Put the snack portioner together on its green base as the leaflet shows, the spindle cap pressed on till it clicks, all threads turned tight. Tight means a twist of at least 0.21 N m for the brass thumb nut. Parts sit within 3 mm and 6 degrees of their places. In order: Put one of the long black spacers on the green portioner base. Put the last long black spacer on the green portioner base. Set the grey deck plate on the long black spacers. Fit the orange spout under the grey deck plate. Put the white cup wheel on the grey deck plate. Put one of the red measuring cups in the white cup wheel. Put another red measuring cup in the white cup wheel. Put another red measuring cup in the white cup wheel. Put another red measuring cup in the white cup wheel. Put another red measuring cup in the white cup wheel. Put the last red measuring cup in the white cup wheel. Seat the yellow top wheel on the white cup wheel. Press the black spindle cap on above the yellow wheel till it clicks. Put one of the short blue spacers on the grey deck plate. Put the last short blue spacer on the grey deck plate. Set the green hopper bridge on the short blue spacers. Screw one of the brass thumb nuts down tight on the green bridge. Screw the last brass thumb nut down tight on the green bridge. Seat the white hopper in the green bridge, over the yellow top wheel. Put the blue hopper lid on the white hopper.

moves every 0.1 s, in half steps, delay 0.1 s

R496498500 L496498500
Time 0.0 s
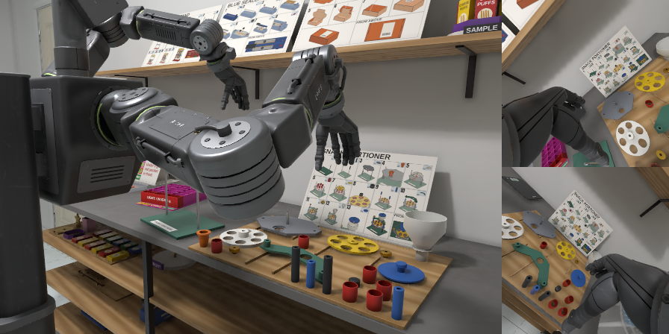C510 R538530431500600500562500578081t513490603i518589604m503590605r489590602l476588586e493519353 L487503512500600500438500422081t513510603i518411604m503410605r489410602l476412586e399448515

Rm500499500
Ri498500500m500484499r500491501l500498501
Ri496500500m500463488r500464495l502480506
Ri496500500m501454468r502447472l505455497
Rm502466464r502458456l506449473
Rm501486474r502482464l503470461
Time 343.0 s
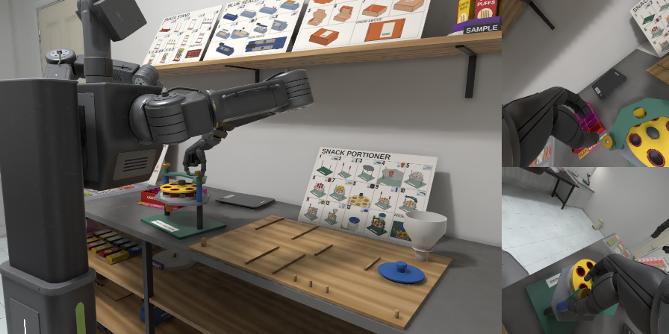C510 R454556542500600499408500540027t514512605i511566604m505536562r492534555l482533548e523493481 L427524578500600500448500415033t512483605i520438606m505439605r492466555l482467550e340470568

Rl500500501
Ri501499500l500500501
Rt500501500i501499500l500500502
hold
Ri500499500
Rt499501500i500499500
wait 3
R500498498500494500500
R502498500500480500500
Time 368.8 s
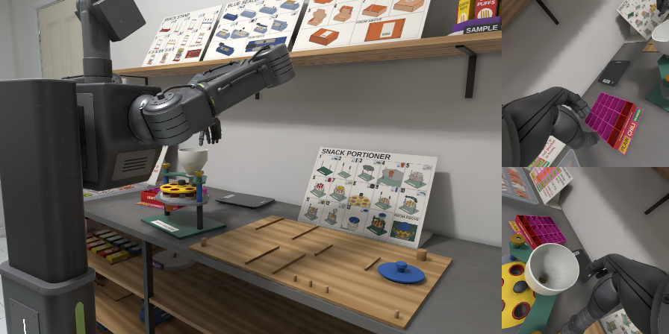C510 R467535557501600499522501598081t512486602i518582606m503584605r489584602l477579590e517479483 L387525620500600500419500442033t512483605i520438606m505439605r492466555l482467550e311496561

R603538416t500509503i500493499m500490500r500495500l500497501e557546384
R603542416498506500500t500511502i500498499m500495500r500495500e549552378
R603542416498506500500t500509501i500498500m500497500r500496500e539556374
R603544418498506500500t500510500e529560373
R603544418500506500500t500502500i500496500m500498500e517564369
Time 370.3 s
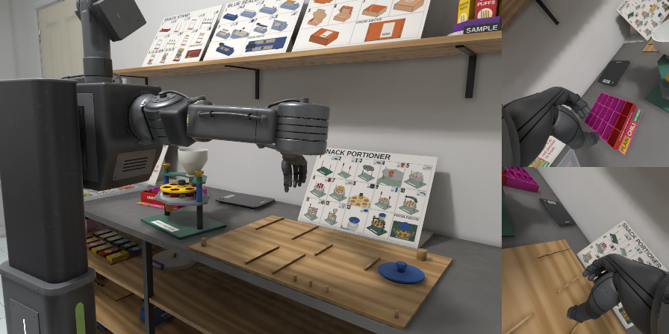C510 R534562506500600500533500594056t513505605i518573605m503574605r489574602l477575592e518515410 L387525620500600500419500442033t512483605i520438606m505439605r492466555l482467550e311496561

R601544420500506500500l500501500e468528461
R601544420500506500500e475520471
R601542420500506500500e481514479
R601542420500506498500e487510486
R601542420500506498500e496506496
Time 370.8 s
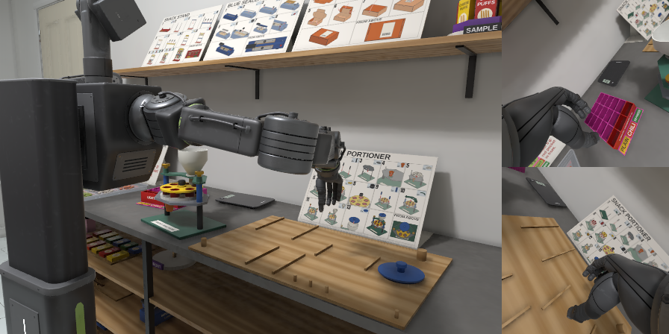C510 R553571492499600500536500593056t513505605i518573605m503574605r489574602l477576591e513519403 L387525620500600500419500442033t512483605i520438606m505439605r492466555l482467550e311496561

R601542420500506498500e502506504
R599544420500506498500e510494512
R599542420500506498500e521480521
R599544420498506498500e531470535
R597544424e540470548
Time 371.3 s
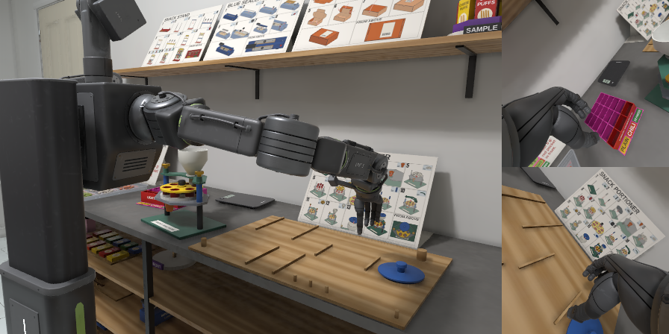C510 R575581475499600501540500592056t513505605i518573605m503574605r489574602l477576591e515517406 L387525619500600500419500442033t512483605i520438606m505439605r492466555l482467550e311496561

R589544430498504498500e542476558
R570544445500502498500e540482560
R549540462e532492555
R525528481
hold
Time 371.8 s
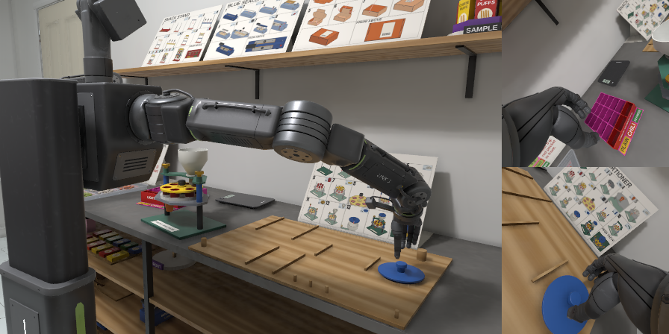C510 R591590463499600501542500591056t513505605i518573605m503574605r489574602l477576591e522514417 L387525619500600500419500442033t512483605i520438606m505439605r492466555l482467550e311496561

hold
hold
hold
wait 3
R496498500
hold
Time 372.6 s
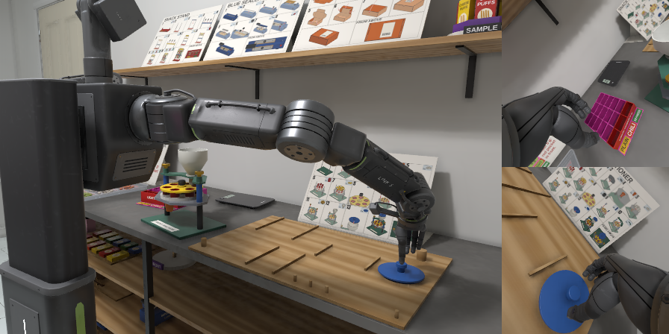C510 R592591462500600500542500591056t513505605i518573605m503574605r489574602l477576591e523514418 L387525619500600500419500442033t512483605i520438606m505439605r492466555l482467550e311496561

R496498500
hold
hold
hold
R498512500t500504500i500495500m500495500r500495500l500495500
R498526500500502498500
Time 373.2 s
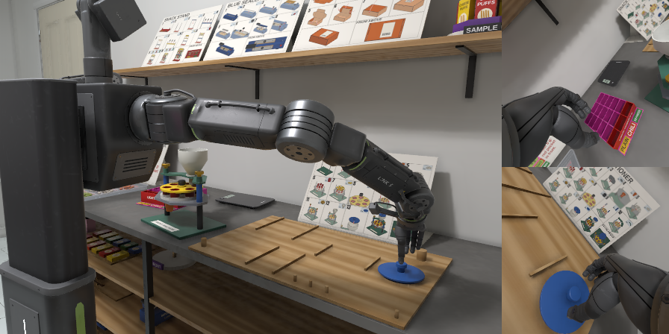C510 R592592463500600500542500591054t513505605i518572605m503573605r489573602l477574592e523514418 L387524619500600500419500442033t512483605i520438606m505439605r492466555l482467550e311496561

R498536500i500495500m500495500r500495500l500496500
R498534500t500503500i500495500m500495500r500495500l500496500
R498522498t500503500i500495500m500495500r500495500l500495500
Rt500504500i500495500m500495500r500495500
R498502498t500504500i500495500m500495500r500495500l500495500
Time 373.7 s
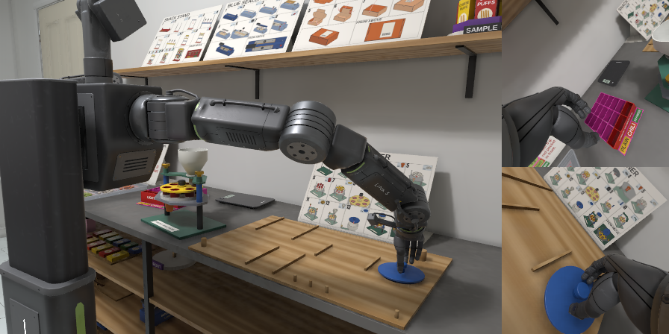C510 R592598463500600500542500591041t513511605i517563605m504564605r489565602l477566592e524515422 L387525620500600500419500442033t512483605i520438606m505439605r492466555l482467550e311496561

Rt500504500i500495500m500495500r500495500l500495500
Rt500505500i500495500m500495500r500495500l500495500
Rt500505500i500495500m500495500r500495500l500495500
Rt500505500i500495500m500495500r500495500l500495500
Rt500505500i500495500m500495500r500495500l500495500
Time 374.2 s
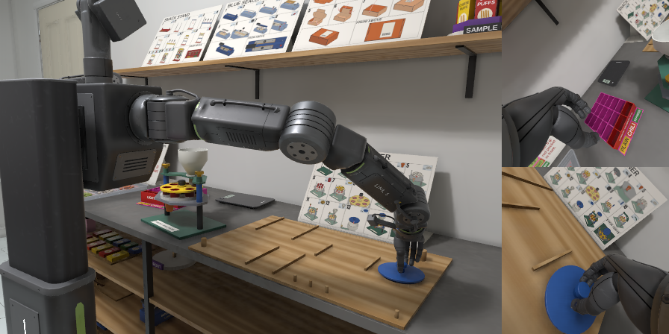C510 R592598463501600500542500591026t513518605i517556605m504556605r489557602l477558592e524515422 L387525619500600500419500442033t512483605i520438606m505439605r492466555l482467550e311496561

Rt500506500i500494500m500495500r500495500l500495500
Rt500503500i500499500m500495500r500495500l500495500
Rt500504499i500497499m500499499r500494500l500494500
Rt500510498i500494498m500499499
Rt501516495i500492497m500497498
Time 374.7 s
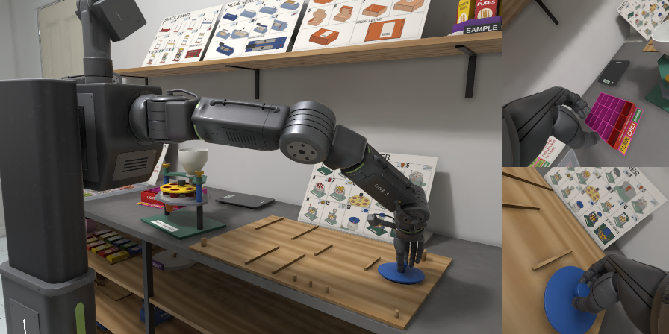C510 R592598463501600500542500591021t513520605i518554606m503554605r489549602l476550592e524515422 L387525619500600500419500442033t512483605i520438606m505439605r492466555l482467550e311496561

Rt501517495i500491497m500496498
Ri499490497m500495498r500499500
Ri499489497m500494498l500499500
hold
hold
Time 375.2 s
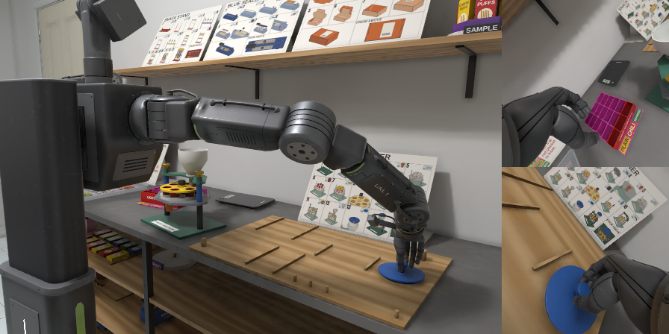C510 R592598463501600500542500591019t513522604i518554606m503553605r489547602l476548592e524515422 L387525619500600500419500442033t512483605i520438606m505439605r492466555l482467550e311496561

hold
R498476500
R496452504500498500500
R491418514
R481396527500496502500
R468388547500496500500
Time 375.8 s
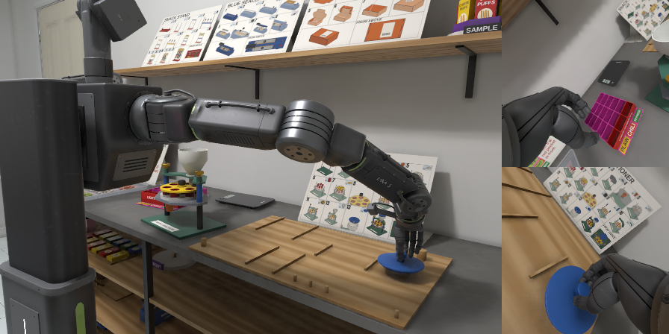C510 R591587465500600500541500591019t513522604i518553606m503553605r489547602l476548592e521514415 L387524619500600500419500442033t512483605i520438606m505439605r492466555l482467550e311496561

R457394568500494500500
R446410588500494500500
R438428603500494500500
R432444611500494500500
R429454615500494500500
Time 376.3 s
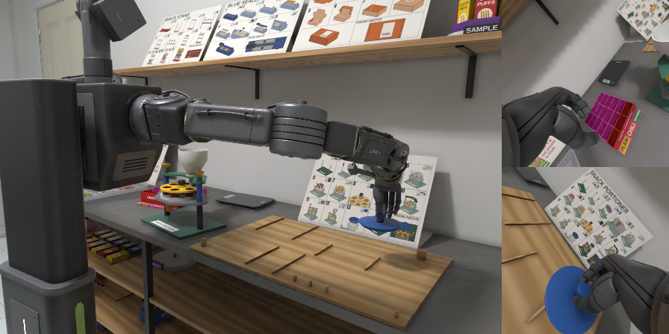C510 R580569483501600499538500593019t513522604i518553606m503553605r489547602l476548592e519513411 L387525620500600500419500442033t512483605i520438606m505439605r492466555l482467550e311496561

R424458613502494502500
R422460611502494502500
R418460607502494502500
R414458606500494500500
R408458600500494500500
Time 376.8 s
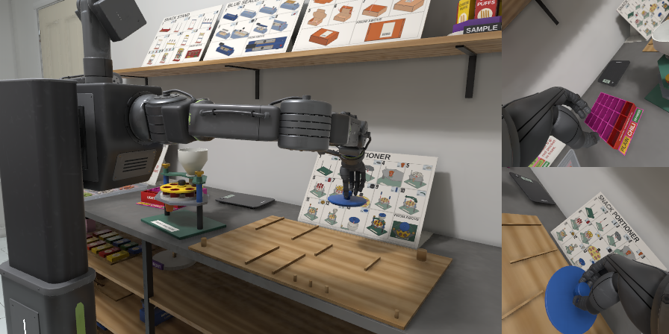C510 R561560509500600499533500594019t513522604i518553606m503553605r489547602l476548592e523511418 L387525620500600500419500442033t512483605i520438606m505439605r492466555l482467550e311496561

R402458596500494500500
R398458590502494500500
R393458584502494502500
R391458578502494502500
R387458573500494502500
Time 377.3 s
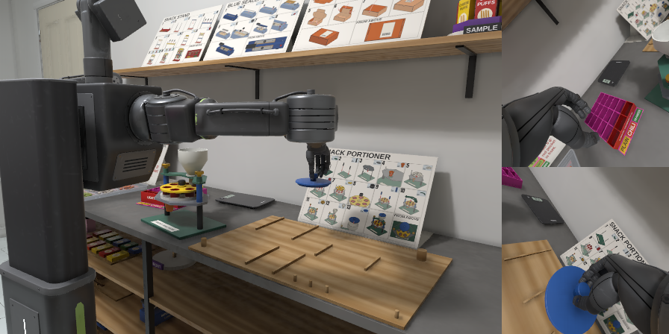C510 R541552526500600500530500595019t513522604i518553606m503553605r489547602l476548592e527507429 L387525620500600500419500442033t512483605i520438606m505439605r492466555l482467550e311496561

R383458567500494500500
R380460563500494500500
R378460559502494500500e511468576
R376460557502494502500
R376460555502494502500
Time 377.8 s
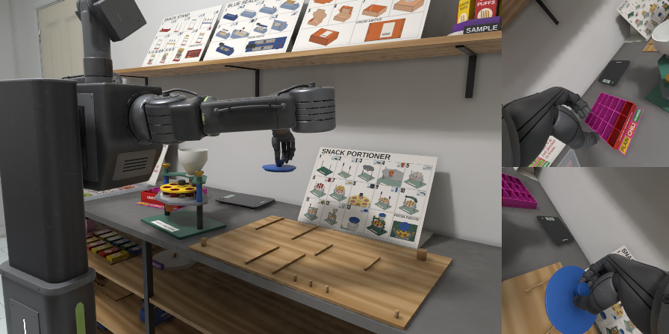C510 R516543540500600500526500597019t513522604i518553606m503553605r489547602l476548592e530502444 L387525620500600500419500442033t512483605i520438606m505439605r492466555l482467550e311496561

R376460555500494502500e496452598
R378460557500494500500
R378458557500494500500
R376458557500494500500
R376460555500494500500e464452612
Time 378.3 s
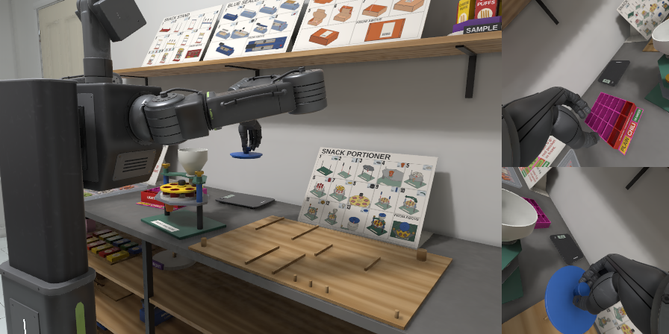C510 R487534554500600499521500598019t513522604i518553606m503553605r489547602l476548592e527492467 L387525620500600500419500442033t512483605i520438606m505439605r492466555l482467550e311496561

R376460555502492502500e452444608
R378460555e440434602
R380462555502494502500e432440599
R380468555e422442595
R384480553e420456591
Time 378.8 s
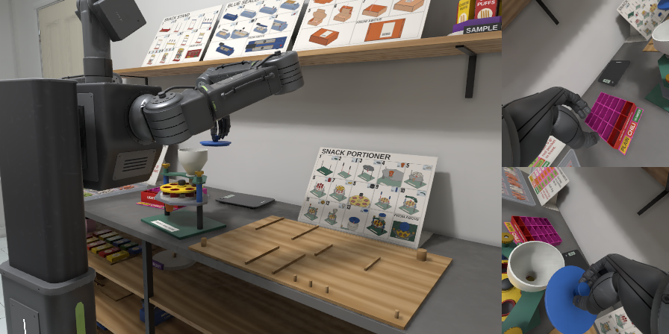C510 R463527565500600500518500598019t513522604i518553606m503553605r489547602l476548592e514479489 L387525620500600500419500442033t512483605i520438606m505439605r492466555l482467550e311496561

R394494548
R423518533
R455536518
R482534505
hold
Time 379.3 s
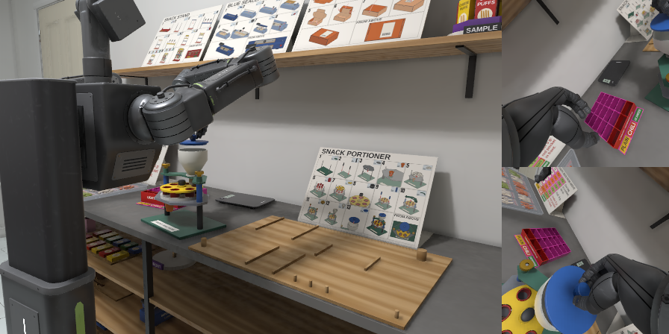C510 R447531572500600500518500598019t513522604i518553606m503553605r489547602l476548592e503477501 L387525620500600500419500442033t512483605i520438606m505439605r492466555l482467550e311496561

hold
hold
hold
hold
hold
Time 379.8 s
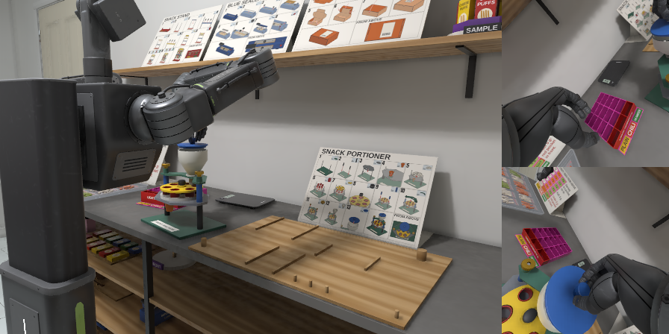C510 R447531572500600500517500598019t513522604i518553606m503553605r489547602l476548592e503478502 L387525620500600500419500442033t512483605i520438606m505439605r492466555l482467550e311496561

R506498496
hold
hold
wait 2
R500502496500500498500
R500506496
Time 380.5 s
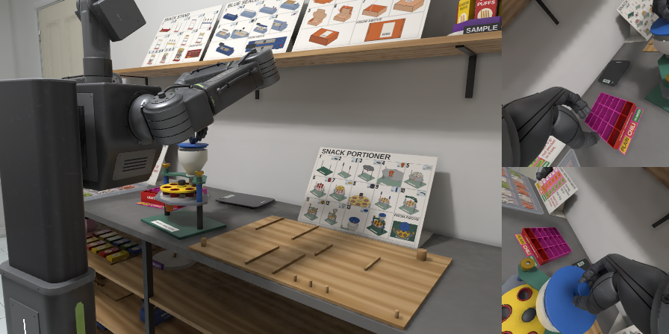C510 R448531572500600500517500598019t513522604i518553606m503553605r489547602l476548592e504478502 L387525620500600500419500442033t512483605i520438606m505439605r492466555l482467550e311496561

R498508496
R500510496
R500512498
R500512498t502515496i499488496m501494498
R500512498502500500500
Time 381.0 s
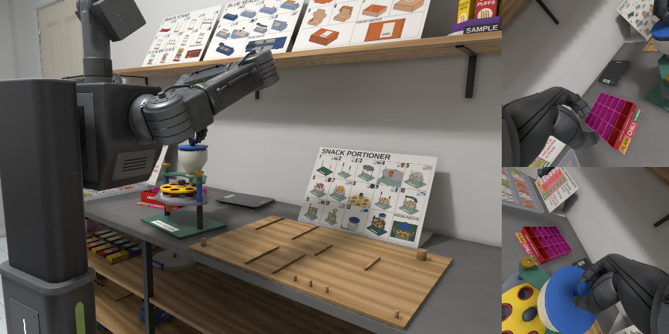C510 R448534572500600500517500598019t513522604i518553606m503553605r489547602l476548592e504479502 L387525620500600500419500442033t512483605i520438606m505439605r492466555l482467550e311496561

R500512496
R502510496
hold
hold
hold
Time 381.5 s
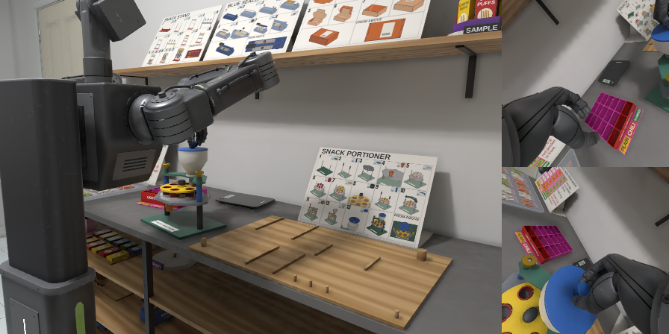C510 R448536572500600501517499598020t513521604i518553606m504553605r489547602l476548592e504480503 L387525620500600500419500442033t512483605i520438606m505439605r492466555l482467550e311496561

Rt500508498i500494498m500497499
R500498496t499500500i500500501m500499500
Rt500499500i500501500m500501500r500501500l500501500
Rt500499500i500502500m500502500r500502500l500502500
Rt500498500i500502499m500503500r500503500l500503500
R502496496t500498500i500503500m500503500r500504500l500504500
R500478494t500493500i500509500m500509500r500509500l500512500
R498458488t500489500i500514500m500513500r500520500l500519500e494472488
R485440465t500487500i500515500m500515500l500519500e485440473
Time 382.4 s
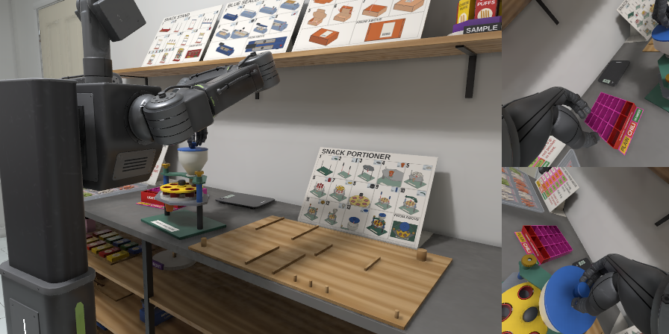C510 R448534572501600501517499598034t513515605i518561606m503561605r489555602l476558592e504478502 L387525620500600500419500442033t512483605i520438606m505439605r492466555l482467550e311496561

R471432437t500492500r500513500l501513499e480424459
R460434414r500507500e476412447
R458444404e478424449
R465466415l500501500e484446461
R475488435
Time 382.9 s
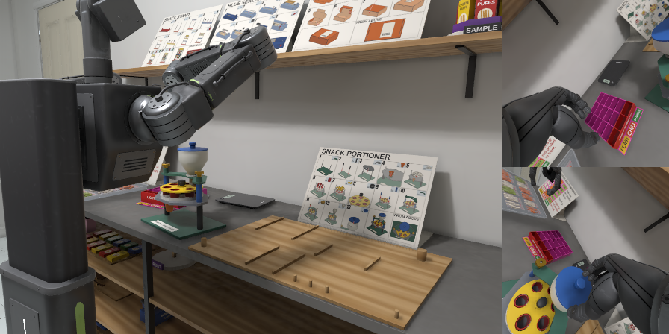C510 R440521556501600502517498598056t513505605i518574606m503574605r489573602l477575591e500462492 L387524619500600500419500442033t512483605i520438606m505439605r492466555l482467550e311496561

R486500463
hold
hold
R500500496
hold
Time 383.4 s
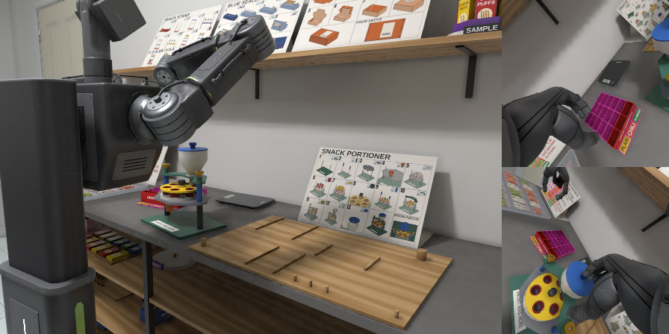C510 R438521551501600501517499598056t513505605i518574606m503574605r489574602l477575591e499461491 L387525620500600500419500442033t512483605i520438606m505439605r492466555l482467550e311496561

hold
hold
hold
hold
hold
